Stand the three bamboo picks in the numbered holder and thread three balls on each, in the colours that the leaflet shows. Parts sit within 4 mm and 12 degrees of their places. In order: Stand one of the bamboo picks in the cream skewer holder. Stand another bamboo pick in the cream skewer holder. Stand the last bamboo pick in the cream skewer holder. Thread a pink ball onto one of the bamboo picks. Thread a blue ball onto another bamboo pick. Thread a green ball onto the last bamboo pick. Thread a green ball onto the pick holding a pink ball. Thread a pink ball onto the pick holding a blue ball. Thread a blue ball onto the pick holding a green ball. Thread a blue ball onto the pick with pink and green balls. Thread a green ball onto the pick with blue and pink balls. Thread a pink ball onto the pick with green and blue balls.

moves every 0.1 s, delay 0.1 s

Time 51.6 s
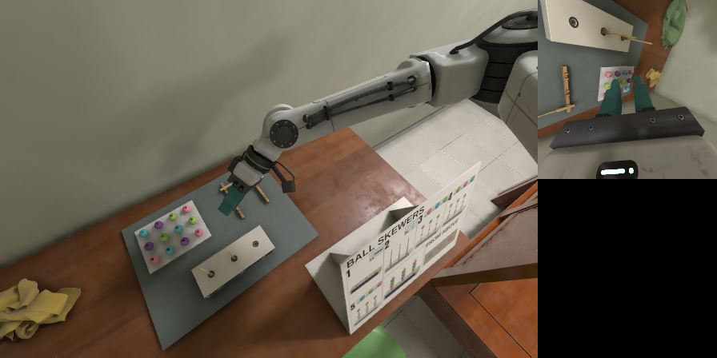C561 R476621297446568450469429437024e585544319 E470560

R498507521485520487500e494499502
R498508520485520487500e492501502
R498509520485520488500e492500502
R498510520485520488500
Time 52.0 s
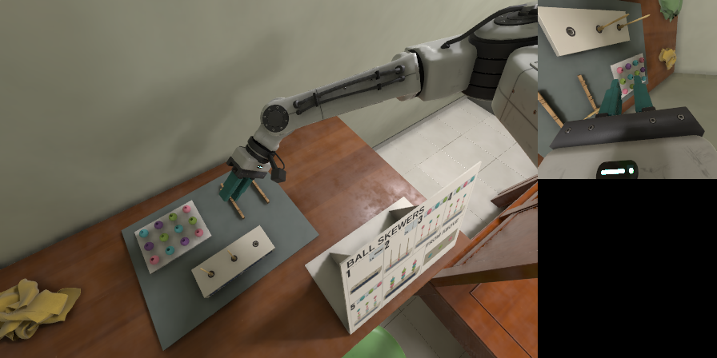C561 R475624306444567451440427467024e582543320 E470560

R498511520484520488500
R498512519484520488500
R498512519484520487500
R498512519484520487500
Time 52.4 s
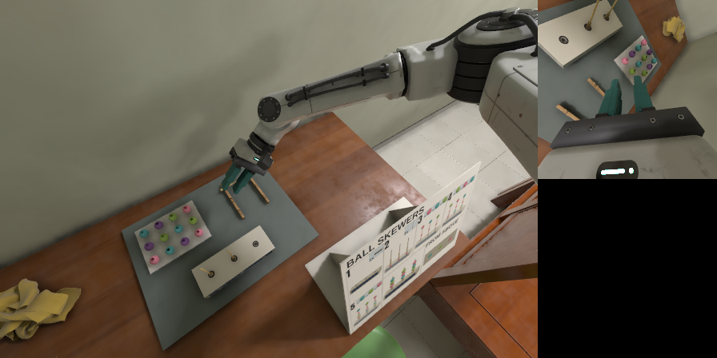C561 R474629314442566452424436504024e578545321 E470560

R498513519484520488500e487503502
R498514518484520488500e486504502
R498515518483520488500e486506501
R498516518483520489500e489513499
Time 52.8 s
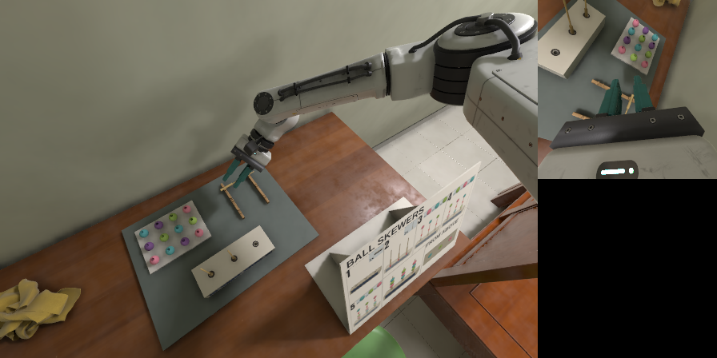C561 R473635322440566454420456541024e573547321 E470560

R498518519484520489500e491519497
R498521519484519489500e488521496
R498526521485518489500e485527493
R499529520487515491500
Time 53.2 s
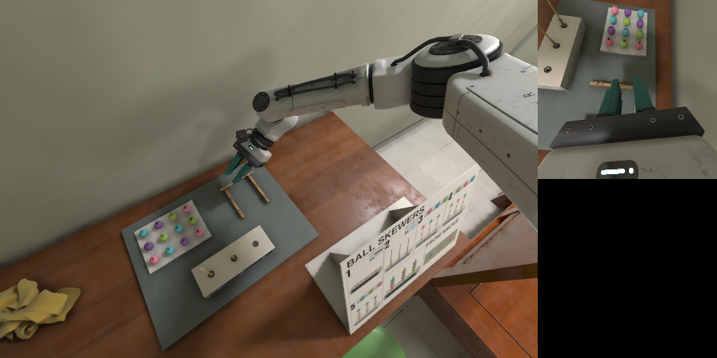C561 R472642330438565455431483571024e568553320 E470560

R499527515491510494500
R499522510496506497500
R500512505499502499500
hold
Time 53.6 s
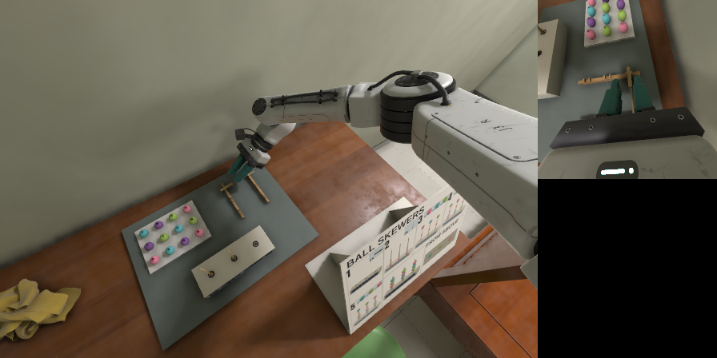C561 R472654337437564456443500582024e560564317 E470560

R500500500
hold
hold
R500506500
R500512500
